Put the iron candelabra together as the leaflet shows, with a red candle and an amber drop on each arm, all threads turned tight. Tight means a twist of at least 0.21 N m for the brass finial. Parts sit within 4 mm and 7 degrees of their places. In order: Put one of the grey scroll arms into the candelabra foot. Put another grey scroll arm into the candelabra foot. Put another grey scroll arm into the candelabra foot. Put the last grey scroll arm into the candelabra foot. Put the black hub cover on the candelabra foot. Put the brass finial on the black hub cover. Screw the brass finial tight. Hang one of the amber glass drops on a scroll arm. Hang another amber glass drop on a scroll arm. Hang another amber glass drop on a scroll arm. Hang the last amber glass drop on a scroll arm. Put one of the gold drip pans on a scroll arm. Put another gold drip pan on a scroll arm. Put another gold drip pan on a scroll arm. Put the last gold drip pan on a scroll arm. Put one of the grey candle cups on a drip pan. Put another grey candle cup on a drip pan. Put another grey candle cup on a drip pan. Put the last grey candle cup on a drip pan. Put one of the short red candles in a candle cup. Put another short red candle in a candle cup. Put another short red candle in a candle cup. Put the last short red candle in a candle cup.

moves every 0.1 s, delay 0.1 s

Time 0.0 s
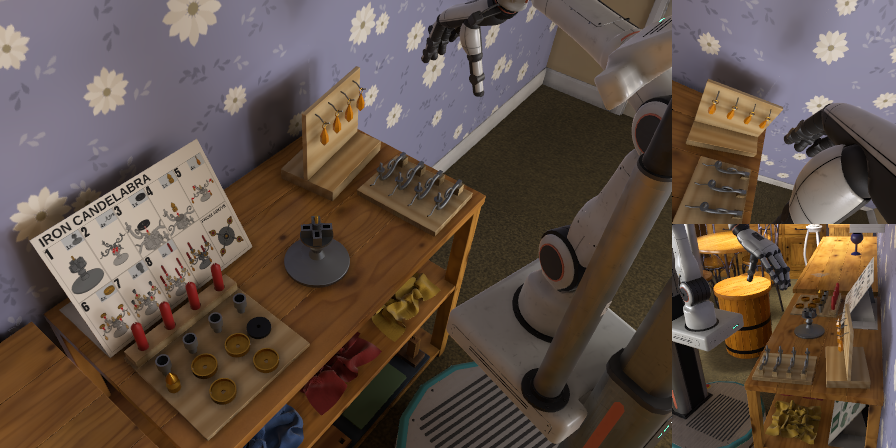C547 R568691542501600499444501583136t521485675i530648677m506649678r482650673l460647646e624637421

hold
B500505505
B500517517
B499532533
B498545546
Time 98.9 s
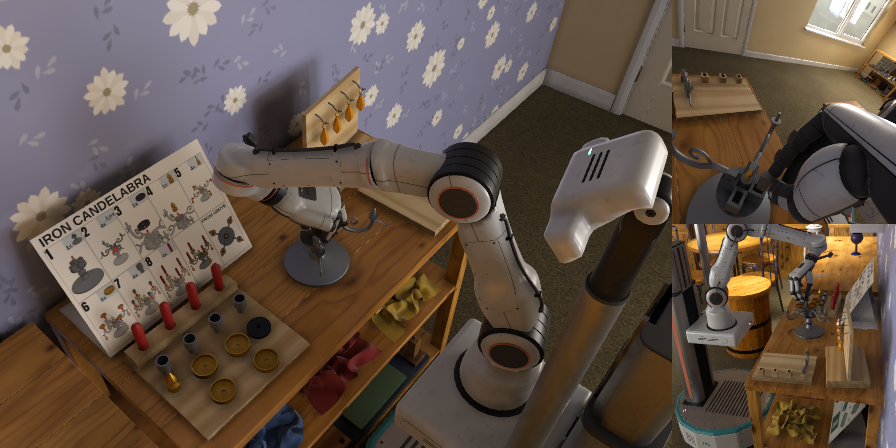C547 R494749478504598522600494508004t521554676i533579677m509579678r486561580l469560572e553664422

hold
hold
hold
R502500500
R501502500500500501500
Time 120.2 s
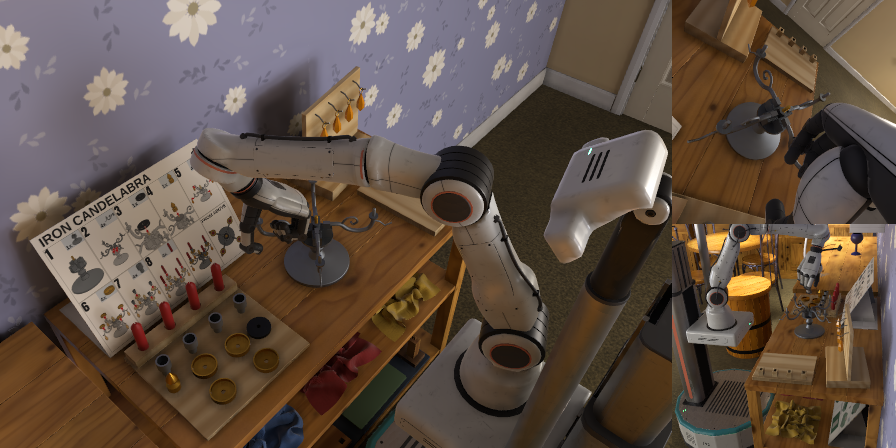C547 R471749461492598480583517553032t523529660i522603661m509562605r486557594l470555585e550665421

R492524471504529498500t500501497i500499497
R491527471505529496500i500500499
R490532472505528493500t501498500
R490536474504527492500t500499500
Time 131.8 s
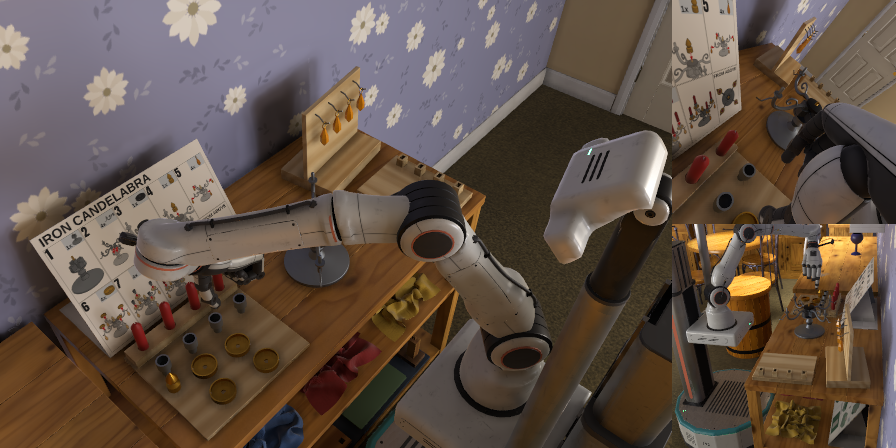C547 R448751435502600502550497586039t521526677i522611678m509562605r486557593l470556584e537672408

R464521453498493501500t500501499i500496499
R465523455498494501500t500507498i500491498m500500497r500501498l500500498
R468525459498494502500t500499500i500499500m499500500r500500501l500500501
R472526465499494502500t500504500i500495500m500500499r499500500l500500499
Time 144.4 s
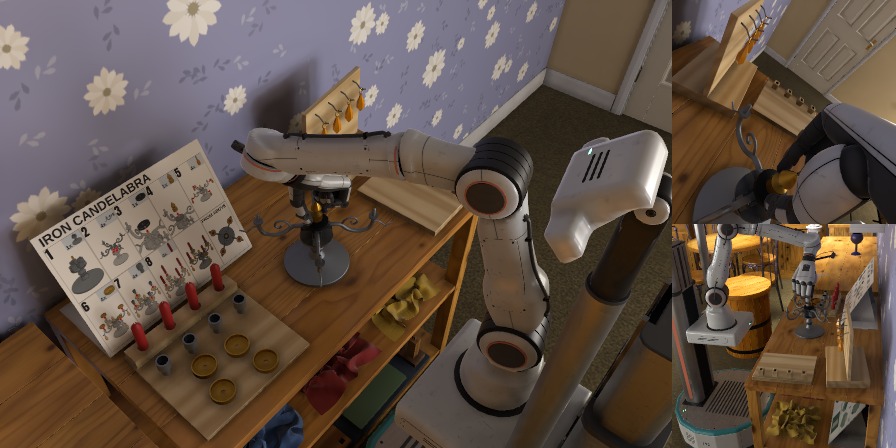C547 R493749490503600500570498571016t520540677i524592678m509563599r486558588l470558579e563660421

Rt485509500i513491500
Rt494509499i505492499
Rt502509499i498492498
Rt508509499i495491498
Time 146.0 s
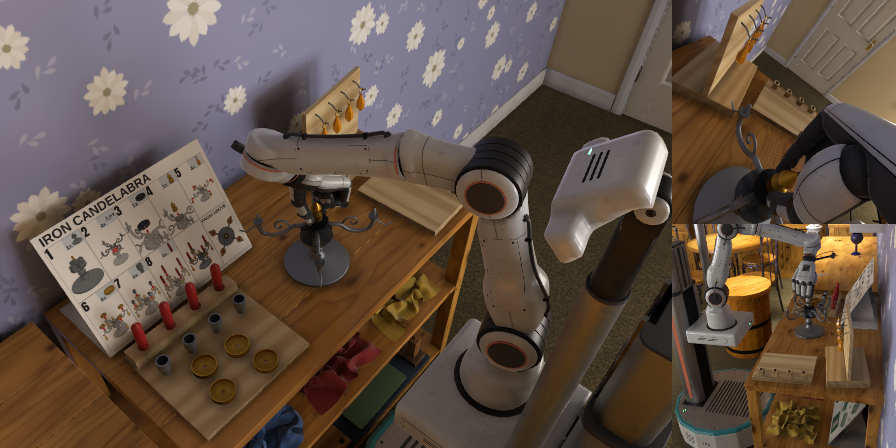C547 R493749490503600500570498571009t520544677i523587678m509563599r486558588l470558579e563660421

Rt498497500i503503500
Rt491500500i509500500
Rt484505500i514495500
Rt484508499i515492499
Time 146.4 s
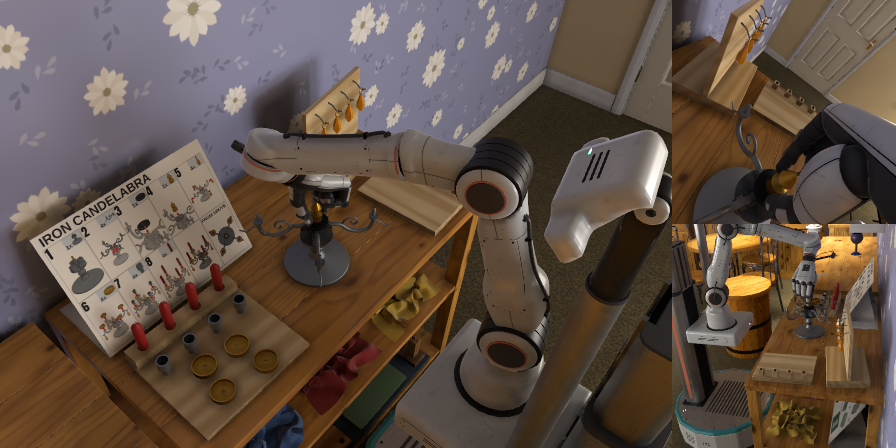C547 R493749490503600500570498571015t520540677i524592678m509563599r486558588l470558579e563660421

Rt490509499i508492499
Rt499509499i501492499
Rt506509500i496491499
Rt508508499i495491498
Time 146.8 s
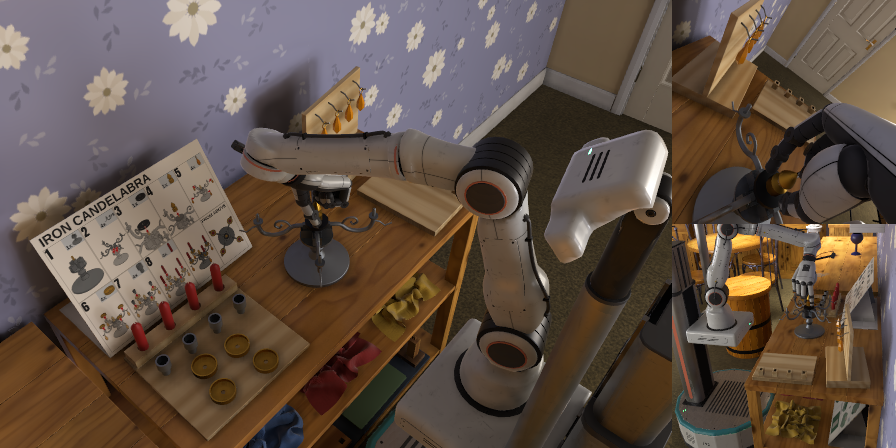C547 R493749490503600500570498571002t502549676i540583678m509563599r486558588l470558579e563660421

Rt508505500i496495499
Rt508504500i496496498
Rt509504500i495496498
Rt511503499i494496498
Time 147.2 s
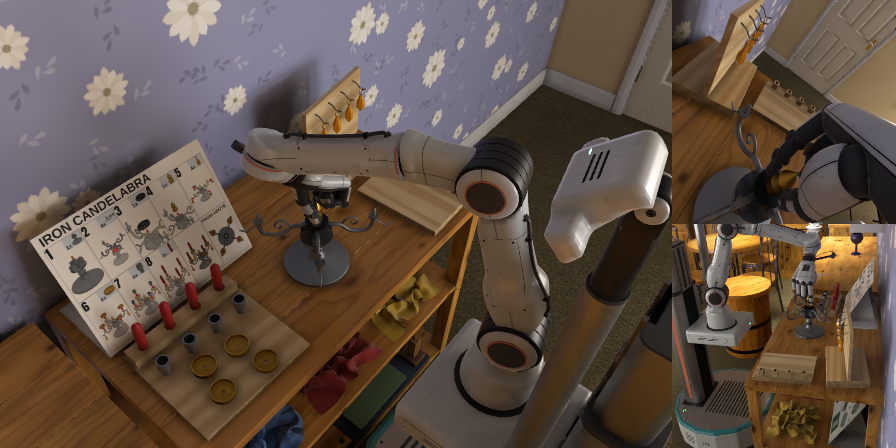C547 R493749490503600500570498571000t505551676i537580678m509563599r486558588l470558579e563660421

Rt512504498i493496497
Rt513504498i493495497
Rt512506498i493494497
Rt511507498i494493498
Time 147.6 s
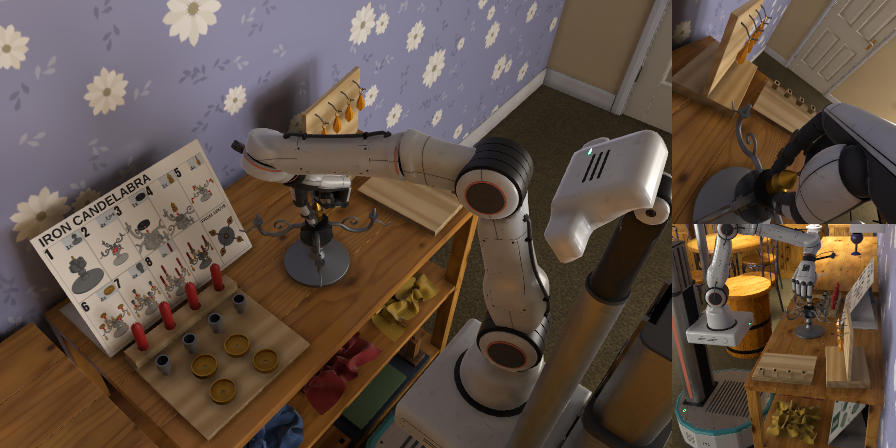C547 R493749490503600500570498571006t511547676i531585678m509563599r486558588l470558579e563660421

Rt509509498
Rt504499500i498502500
Rt501496500i499505500
Ri500505500
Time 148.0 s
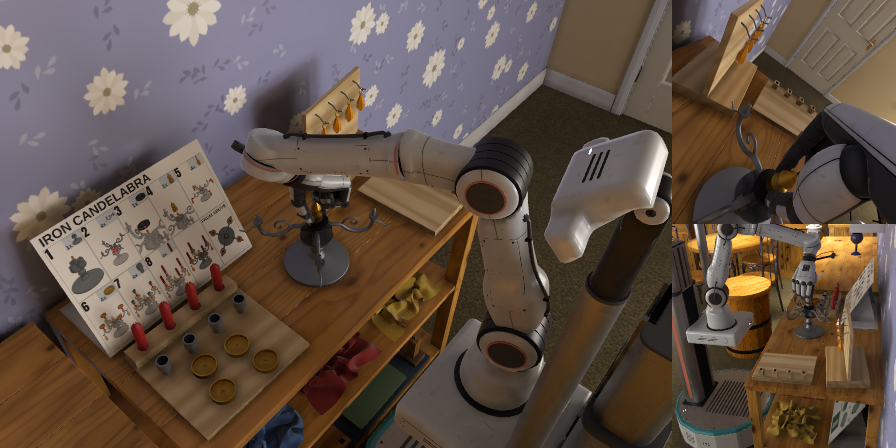C547 R493749490503600500570498571010t521544677i522588678m509563599r486558588l470558579e563660421

Rt493498500i506502500
Rt487503500i513497500
Rt483507500i516493500
Rt488509499i512491499
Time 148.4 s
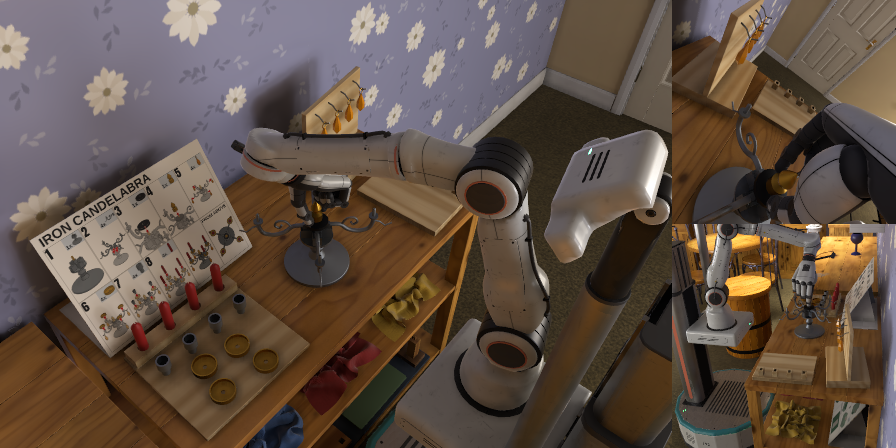C547 R493749490503600500570498571015t517540677i527592678m509563599r486558588l470558579e563660421

Rt496509499i504492499
Rt503509499i497492498
Rt507509499i494491498
Rt508506500i496494499
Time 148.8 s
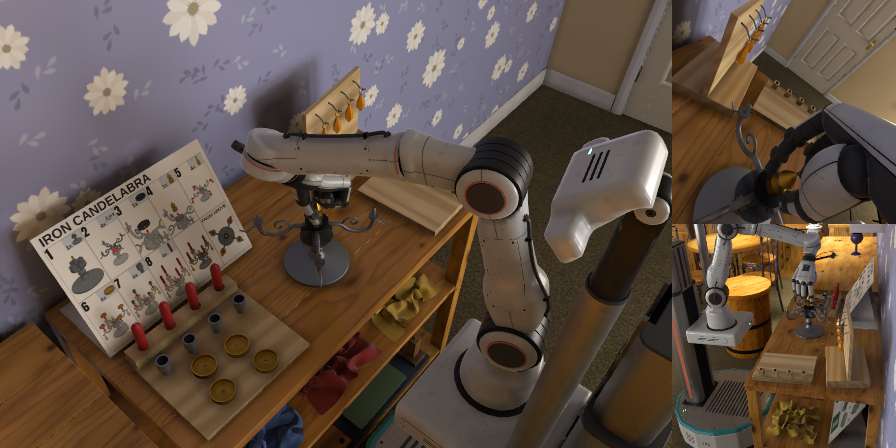C547 R493749490503600500570498571000t503551676i539580677m509563599r486558588l470558579e563660421

Rt508505500i496495499
Rt509504499i496496498
Rt510504499i495496498
Rt511504499i493496498
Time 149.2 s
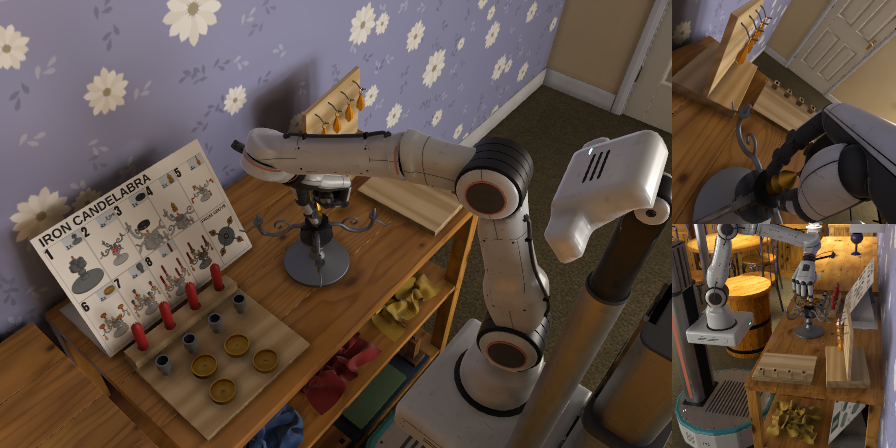C547 R493749490503600500570498571000t506550676i536581678m509563599r486558588l470558579e563660421

Rt512504499i492496498
Rt513505498i493495497
Rt512507497i494494497
Rt511508498i496492498
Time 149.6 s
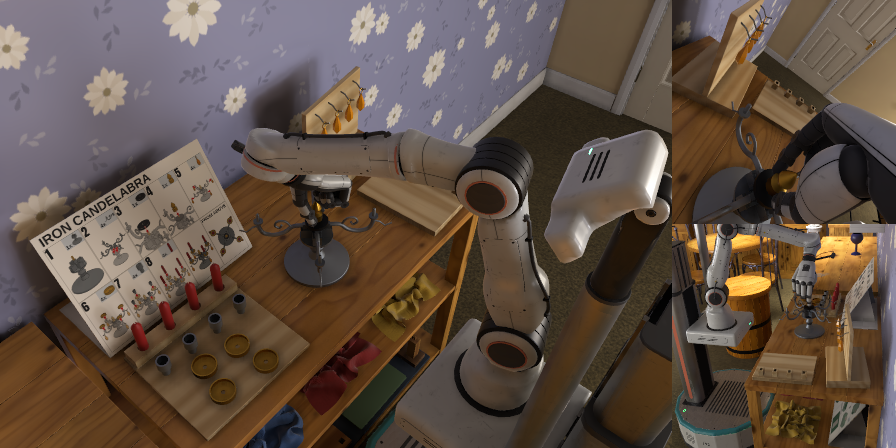C547 R493749490503600500570498571008t513545677i527586678m509563599r486558588l470558579e563660421

Rt506500500i497501500
Rt503497500i499503500
Rt502496500i500504500
Rt497497500i504503500
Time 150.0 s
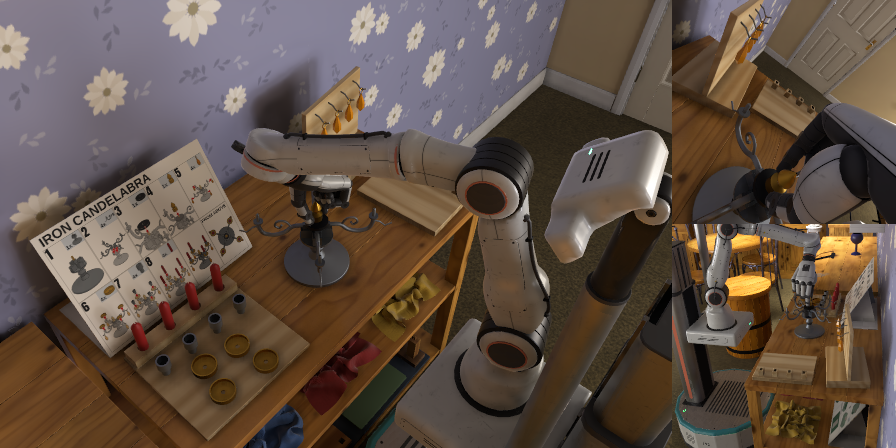C547 R493749490503600500570498571012t520542677i522589678m509563599r486558588l470558579e563660421

Rt489501500i510499500
Rt484506500i515495500
Rt485509500i514492500
Rt492509499i507492499
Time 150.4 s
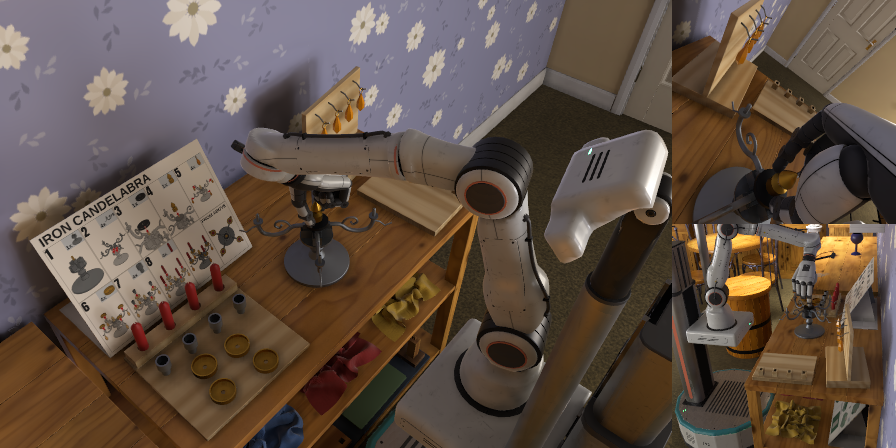C547 R493749490503600500570498571013t510542677i533589678m509563599r486558588l470558579e563660421

Rt501509499i500491498
Rt506509499i495491498
Rt507508499i495492498
Rt508505500i496495499
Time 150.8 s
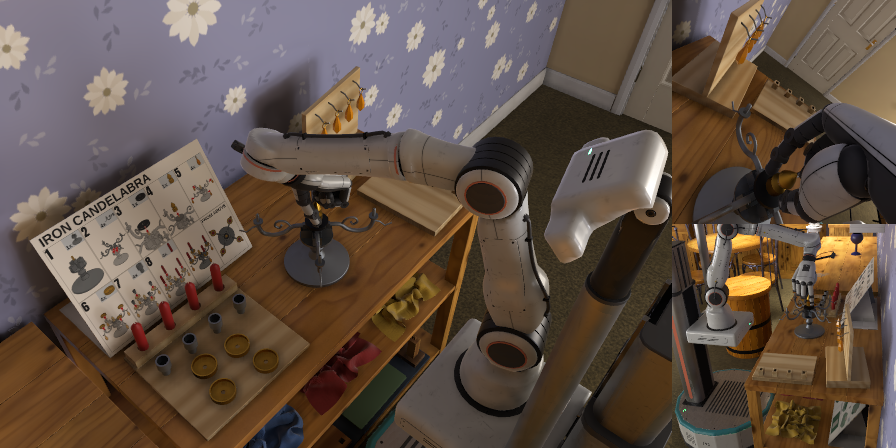C547 R493749490503600500570498571000t503551676i539580677m509563599r486558588l470558579e563660421

Rt509504500i496495499
Rt510504499i495496498
Rt511504498i494496497
R501500500t511504498i492496497
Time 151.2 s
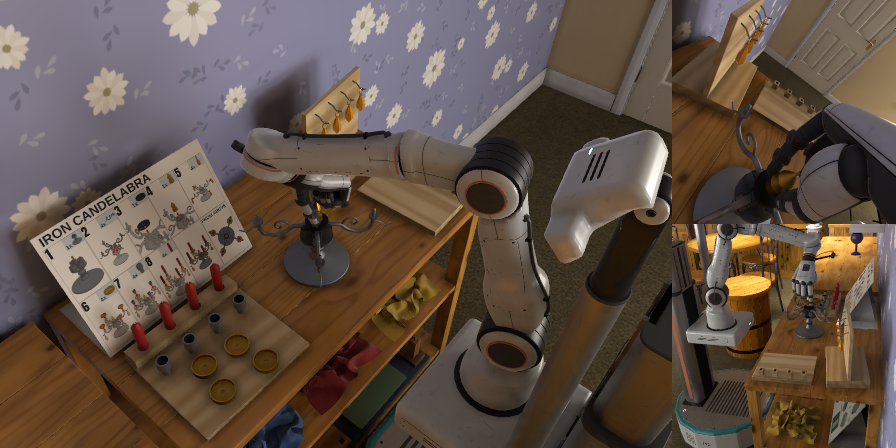C547 R493749490503600500570498571002t507549677i536582679m509563599r486558588l470558579e563660421

Rt511505498i492495497
Rt511507498i493494498
Rt510508498i495493498
hold
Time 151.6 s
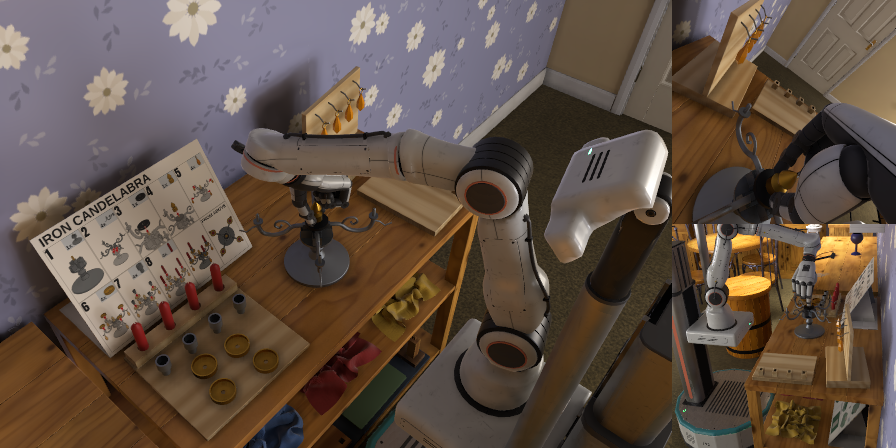C547 R493749490503600500570498571008t515545676i527586678m509563599r486558588l470558579e563660421

Rt503498500i499503500
Rt501495500i499505500
Rt499496500i502505500
Rt492499500i507502500
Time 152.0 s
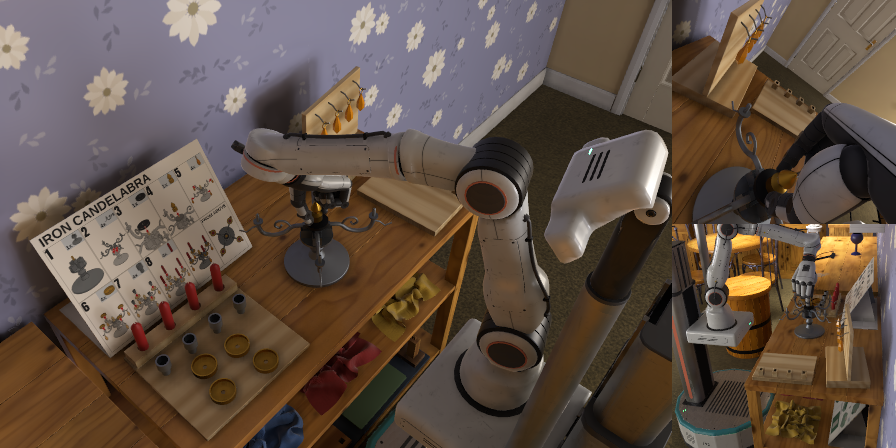C547 R493749490503600500570498571011t521543677i522589678m509563599r486558588l470558579e563660421

Rt486504500i514497500
Rt483508500i515492500
Rt489509500i510491500
Rt498509499i503492499
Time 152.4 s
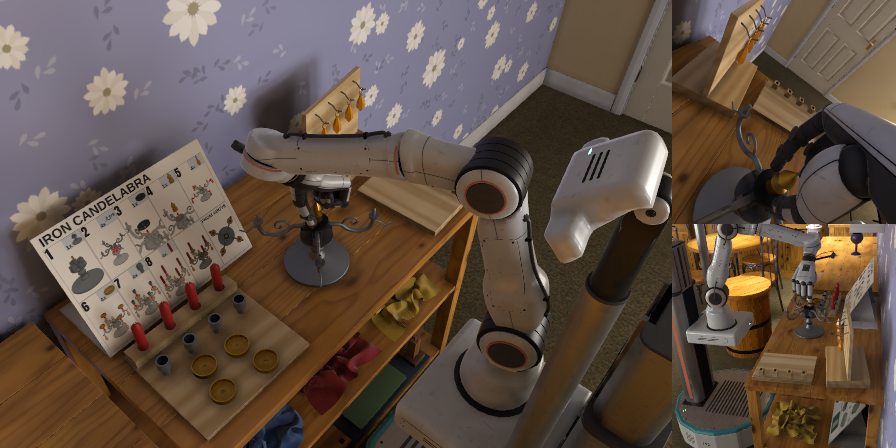C547 R493749490503600500570498571010t506544677i537588678m509563599r486558588l470558579e563660421

Rt505509499i497491498
Rt508509499i495491498
Rt508505500i496494499
Ri496496499
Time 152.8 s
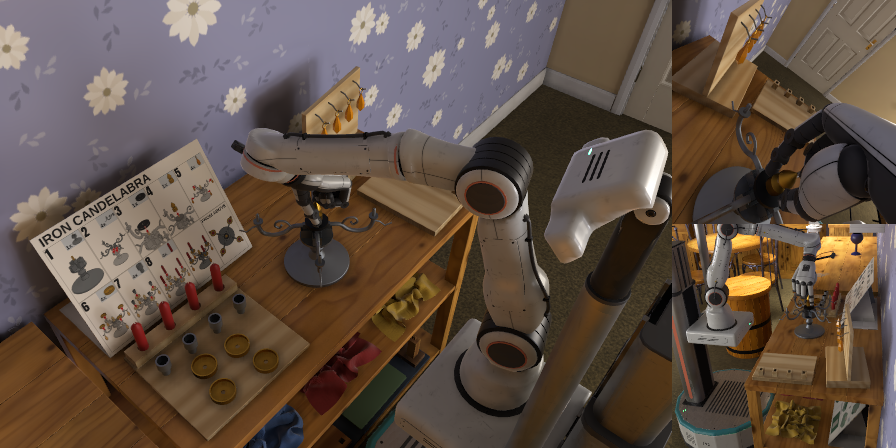C547 R493749490503600500570498571000t504552676i539580677m509563599r486558588l470558579e563660421

Rt509504499i495496498
Rt510504499i494497498
Rt511504498i493497497
Rt512505498i493496497
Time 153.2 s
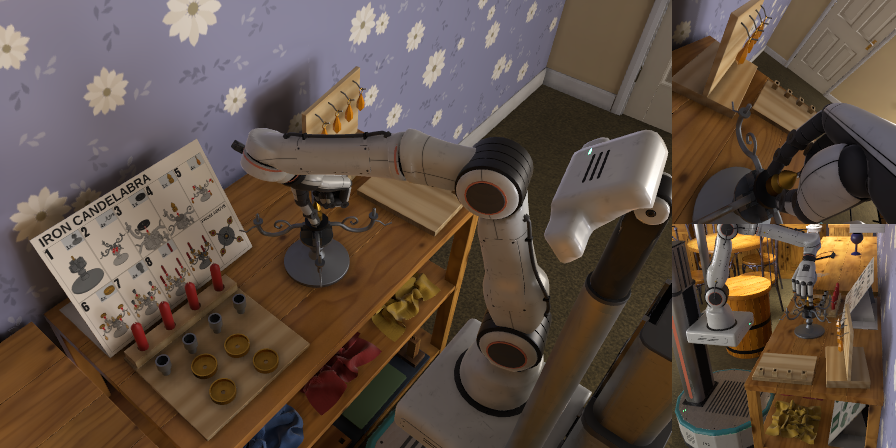C547 R493749490503600500570498571002t507549677i534582678m509563599r486558588l470558579e563660421

Rt512506498i493495498
Rt511507498i494493498
Rt510508498
Rt504499500i497501500
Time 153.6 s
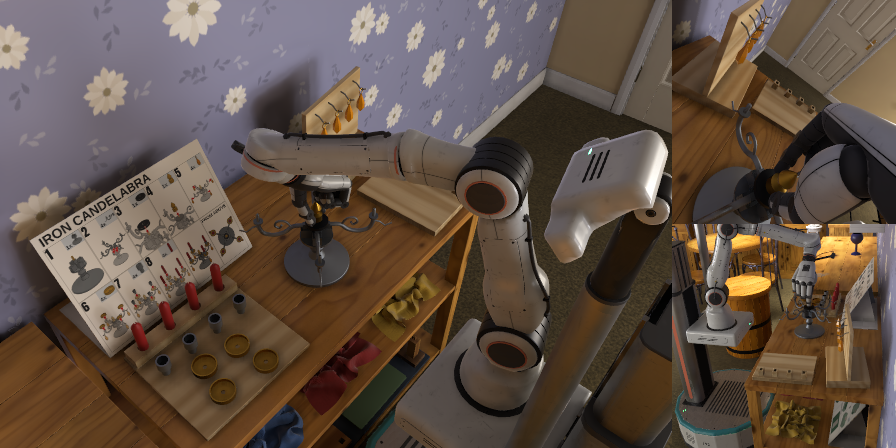C547 R493749490503600500570498571009t517544677i524587678m509563599r486558588l470558579e563660421

Rt502496500i499504500
Ri500505500
Rt495498499i505503499
Rt488502500i512499500
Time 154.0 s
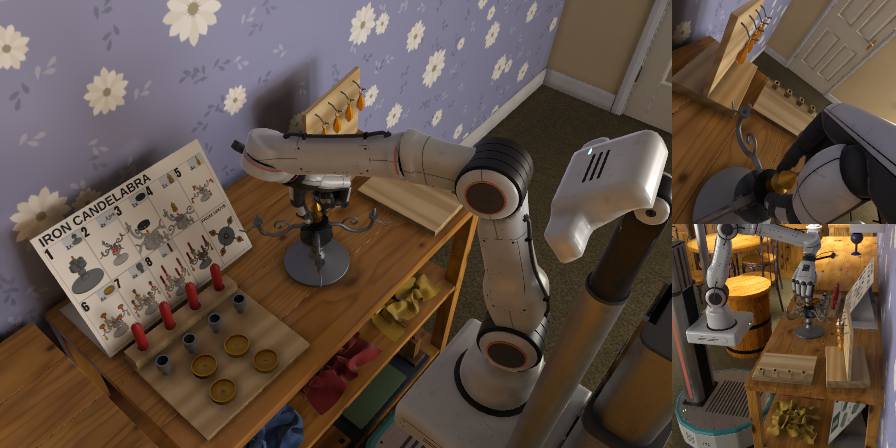C547 R493749490503600500570498571014t521541677i522590678m509563599r486558588l470558579e563660421

Rt483506500i515494500
Rt485509500i513492500
Rt494509499i506492499
Rt503509499i499491499
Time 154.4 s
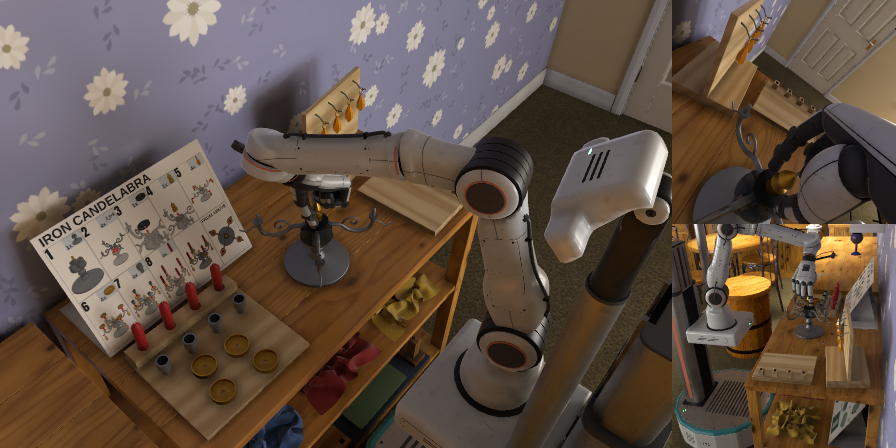C547 R493749490503600500570498571010t506544677i537587678m509563599r486558588l470558579e563660421

Rt508509499i495490498
Rt508506500i495493499
Rt508505500i496495499
Rt508504499i495496498
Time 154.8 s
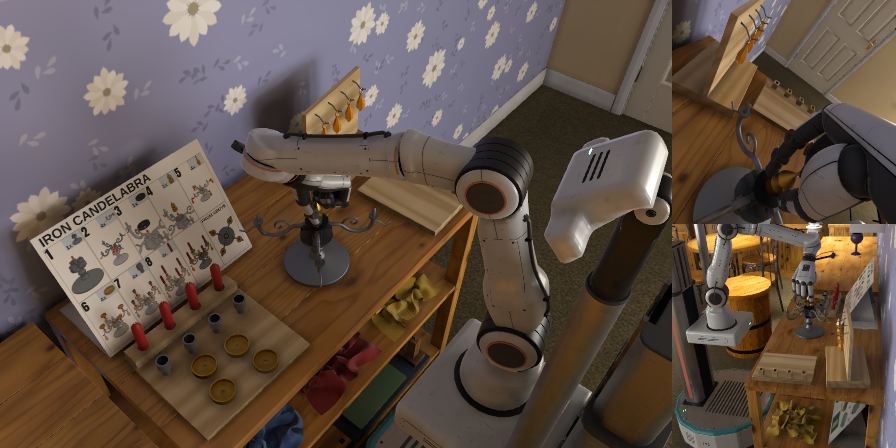C547 R493749490503600500570498571000t505551676i538580678m509563599r486558588l470558579e563660421

Rt510504499i495496498
Rt511504498i493496497
Rt512504498i493496497
Rt513505498i493495497
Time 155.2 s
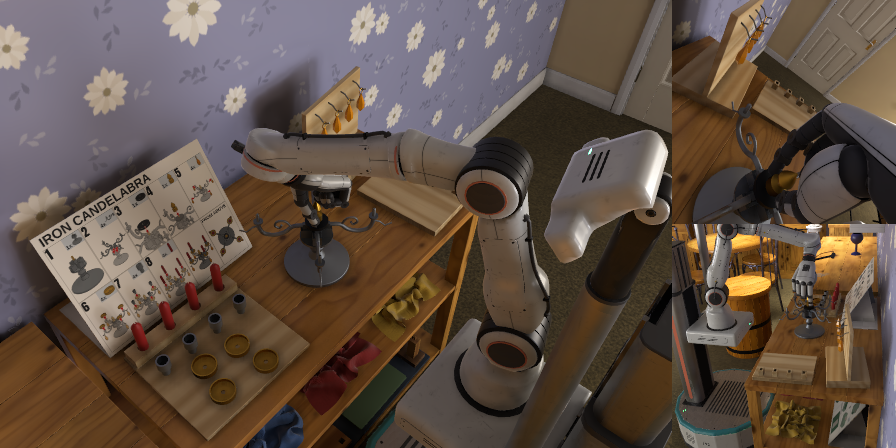C547 R493749490503600500570498571004t508548676i533583678m509563599r486558588l470558579e563660421

R501499500t512507498i493494497
Rt511508498i495493498
Rt506500500i497500500
Rt503497500i499503500
